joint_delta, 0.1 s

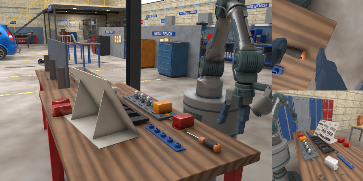R joints -53 33 97 0 49 53, 380 456 953, 1 0 -100, 0 100 0, 69. Torso joints 173. Base. Camera 1098 922 1301, -50 -83 -25, -86 51 1

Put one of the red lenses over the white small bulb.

R500500500501499500500 B500454500
